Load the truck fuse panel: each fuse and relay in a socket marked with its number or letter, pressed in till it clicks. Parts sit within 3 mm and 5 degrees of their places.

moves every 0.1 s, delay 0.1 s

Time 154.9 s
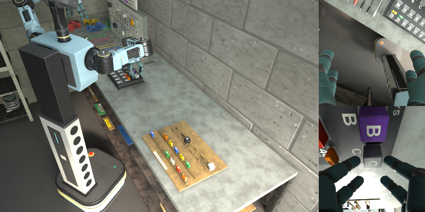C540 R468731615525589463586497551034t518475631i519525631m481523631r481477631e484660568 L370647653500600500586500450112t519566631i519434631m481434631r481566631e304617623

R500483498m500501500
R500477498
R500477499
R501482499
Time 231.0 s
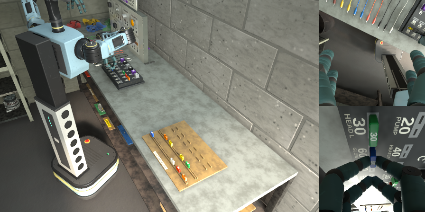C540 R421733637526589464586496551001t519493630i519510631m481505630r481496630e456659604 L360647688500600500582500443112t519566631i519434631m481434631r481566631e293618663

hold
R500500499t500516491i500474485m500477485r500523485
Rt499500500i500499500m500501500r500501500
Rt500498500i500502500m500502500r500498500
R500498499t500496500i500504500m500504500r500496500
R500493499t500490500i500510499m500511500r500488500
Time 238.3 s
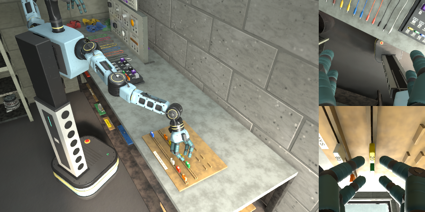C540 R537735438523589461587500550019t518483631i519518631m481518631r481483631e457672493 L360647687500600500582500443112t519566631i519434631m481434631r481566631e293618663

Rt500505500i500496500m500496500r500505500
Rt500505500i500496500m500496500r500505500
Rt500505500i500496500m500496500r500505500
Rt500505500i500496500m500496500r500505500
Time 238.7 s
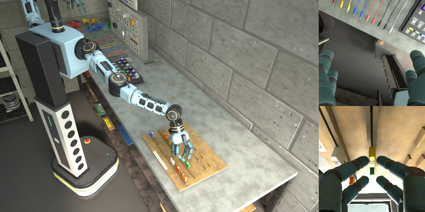C540 R537736438523589461587500550008t518489631i519514631m481514631r481489631e457672493 L360647687500600500582500443112t519566631i519434631m481434631r481566631e293618663

Rt500505500i500496500m500496500r500505500
Rt500499500i500501500m500496500r500505500
Rt500499500m500496500r500504500
R499495500m500496501
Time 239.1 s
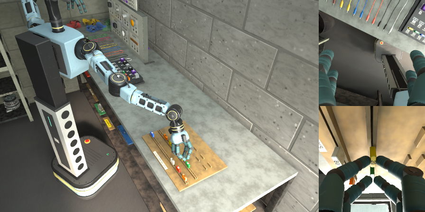C540 R537736438523589461587500550008t518490631i519514631m481509631r481494631e457672493 L360647687500600500582500443112t519566631i519434631m481434631r481566631e293618663

R499489500m500495500
R499480500t500502499i500498499m500498499r500502499
R499474500t500514493i500480491m500481489r500521489
R498474500t500525485i500464477m500466475r500536473
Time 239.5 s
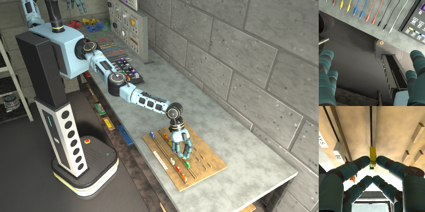C540 R537731438523589461587500550004t518492630i519513630m481507631r481495631e456670492 L360647687500600500582500443112t519566631i519434631m481434631r481566631e293618663

R498477500t500530478i500457465m500458462r500543459
R499485500t500529479r500541460
Rm500459463
Rt500528481
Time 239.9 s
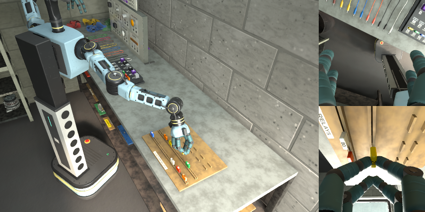C540 R537725438523589461587500550001t518494629i519511630m481506630r481497631e455668491 L360647687500600500582500443112t519566631i519434631m481434631r481566631e293618663

hold
hold
R498492506
R498487514
R497484528
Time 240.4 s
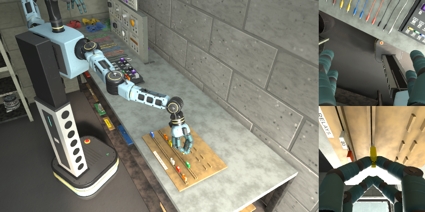C540 R537724439523589461587500550001t518494629i519511630m481506630r481497630e453667490 L360647687500600500582500443112t519566631i519434631m481434631r481566631e293618663

R495487541e479500489
R494490554
R493494563
R491497568
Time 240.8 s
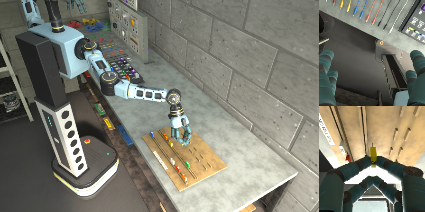C540 R536720453523589460587500550001t518494629i519511630m481506630r481497630e447667486 L360647687500600500582500443112t519566631i519434631m481434631r481566631e293618663

R490499570
R488499571501500500500
R486499571e497502499
R484500570
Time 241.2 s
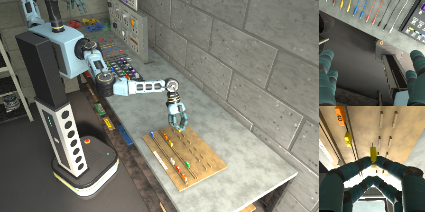C540 R532720476524589460587499550001t518494629i519511630m481506630r481497630e444666485 L360647687500600500582500443112t519566631i519434631m481434631r481566631e293618663

R482500569501500500500
R481500569
R479500569501500500500e511501505
R478500568e516502508
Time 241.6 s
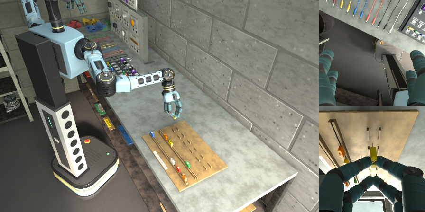C540 R527720499524588460587499550001t518494629i519511630m481506630r481497630e446666486 L360647687500600500582500443112t519566631i519434631m481434631r481566631e293618663

R476500568502500500500e517503509
R474499567e521499511
R472499566t500527482i500457464e524499514
R470500565501500500500e528499518
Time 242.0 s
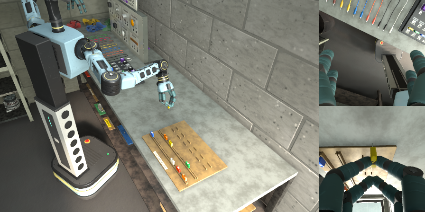C540 R519720522525589461587498550001t518494629i519511630m481506630r481497630e453667489 L360647687500600500582500443112t519566631i519434631m481434631r481566631e293618663

R469500564
R467500564
R465499563
R463499562501500500500
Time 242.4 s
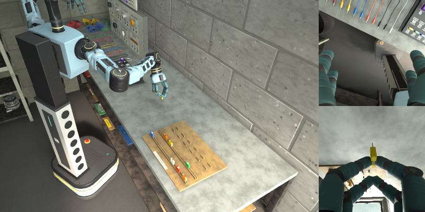C540 R508720543525589461587497550001t518494629i519511630m481506630r481497630e463665497 L360647687500600500582500443112t519566631i519434631m481434631r481566631e293618663

R461500560
R460500559
R458500558
R457499557501500500500
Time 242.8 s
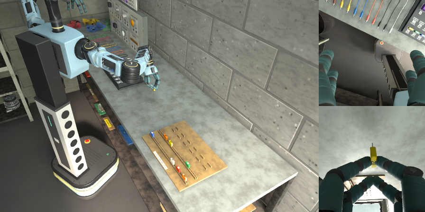C540 R496720563526589461586497550001t518494629i519511630m481506630r481497630e476660511 L360647687500600500582500443112t519566631i519434631m481434631r481566631e293618663

R455500556
R453500555e524484568
R451500554e519483572
R450499552
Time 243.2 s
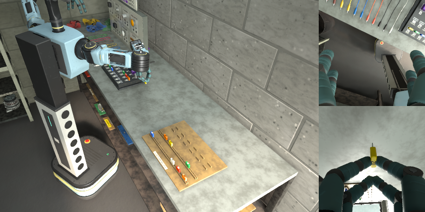C540 R481720582526589462586496550001t518494629i519511630m481506630r481497630e484655533 L360647688500600500582500443112t519566631i519434631m481434631r481566631e293618663

R450499551501500500500
R448500549
R447500549
R445500547e487497571
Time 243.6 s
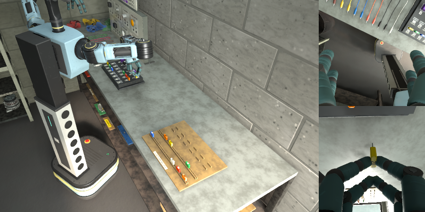C540 R464720599527588462586496550001t518494629i519511630m481506630r481497630e485653558 L360647688500600500582500443112t519566631i519434631m481434631r481566631e293618663

R444500546e481498569
R443500544e474499568
R444500542501500500500e468492564
R447501538e466493557
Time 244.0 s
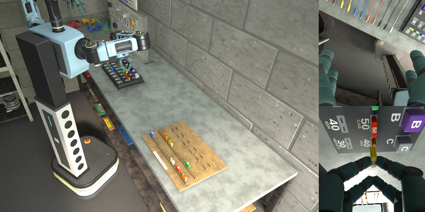C540 R446720614527588462586496550001t518494629i519511630m481506630r481497630e477652581 L360647688500600500582500443112t519566631i519434631m481434631r481566631e292618663

R453502533e467495547
R461503527
R468505521
R478506514
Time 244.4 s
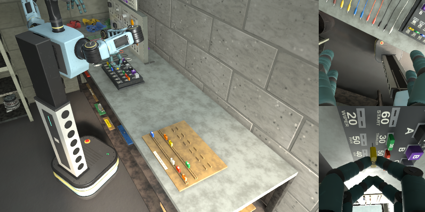C540 R430721625527588462586495551001t518494629i519511630m481506630r481497630e467651594 L360647688500600500582500443112t519566631i519434631m481434631r481566631e293618663

R486507508
R493505503
Rt500527483i500457463
hold
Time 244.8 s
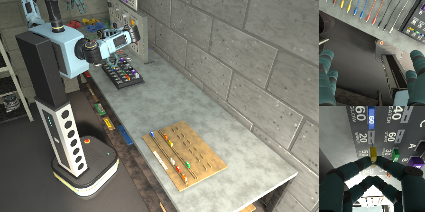C540 R426723628527589462586495550001t518494629i519511630m481506630r481497630e464653597 L360647688500600500582500443112t519566631i519434631m481434631r481566631e293618663

R500500499501500500500
hold
hold
R500505499
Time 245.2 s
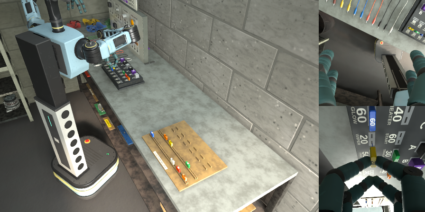C540 R425723628527589463586495550001t518493630i519511630m481506630r481497630e464653597 L360647688500600500582500443112t519566631i519434631m481434631r481566631e292618663

R501510498
R501514498
R501515499
R501513499
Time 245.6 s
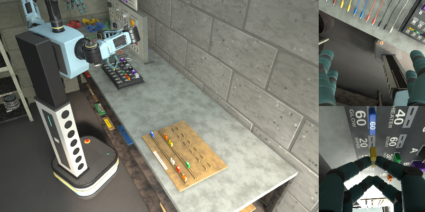C540 R426727628527589463586495550001t518493630i519511630m481506630r481497630e464655598 L360647688500600500582500443112t519566631i519434631m481434631r481566631e292618663

R501510499
R500507498
R500507498
R500508498
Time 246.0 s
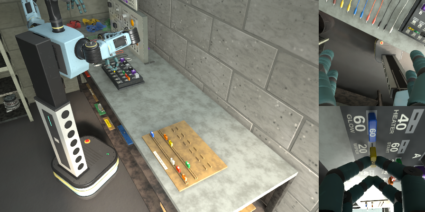C540 R426730628527589463586495550001t518493630i519511630m481506630r481497630e463657598 L360647688500600500582500443112t519566631i519434631m481434631r481566631e292618663

R500509499
R500508499
hold
hold
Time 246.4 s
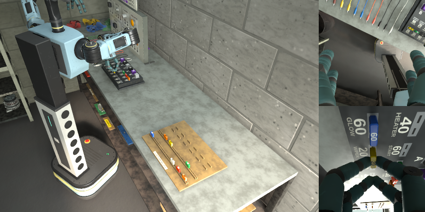C540 R426732628527589463586495550001t518493630i519511630m481506630r481497630e463658598 L360647688500600500582500443112t519566631i519434631m481434631r481566631e293618663

R501503498
hold
hold
R501504498
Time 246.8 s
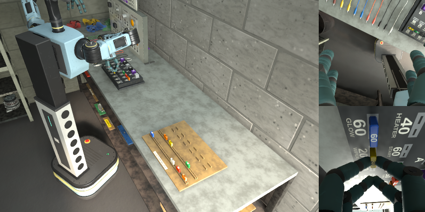C540 R426732628527589463586495550001t518493630i519511630m481506630r481497630e463658598 L360647688500600500582500443112t519566631i519434631m481434631r481566631e293618663

R502508497
R502511497
R501512497
R501513498t501529480i500459466
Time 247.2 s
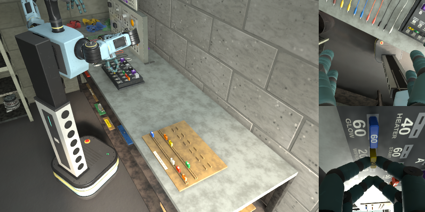C540 R426733628527589464586494550001t518494629i519511630m481506630r481497630e463658598 L359647687500600500582500443112t519566631i519434631m481434631r481566631e293618663

R501512498
R501508499
R501503500
R501500500
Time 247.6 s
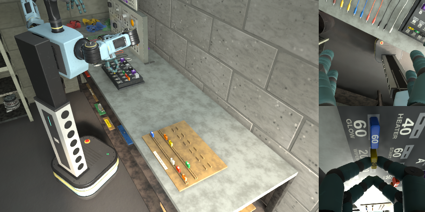C540 R426733628527589464586494550001t518494629i519512629m481506630r481497630e463658598 L360647687500600500582500443112t519566631i519434631m481434631r481566631e293618663

R500498500
R500498500
R500498500
hold
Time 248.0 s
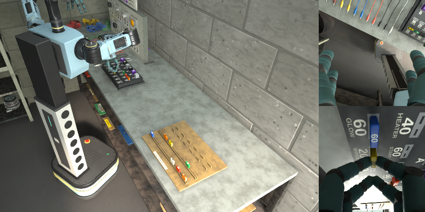C540 R426733628527589463586495551001t519494629i519512630m481506630r481497630e463658598 L360647688500600500582500443112t519566631i519434631m481434631r481566631e293618663

hold
Rt500515492i500475487m500476485r500524484
Rt499500500i500499500m500499500r500499500
Rt500498500i500502500m500502500r500498500
Rt500496500i500504500m500504500r500496500
Rt501494500i500506500m500508500r500490500
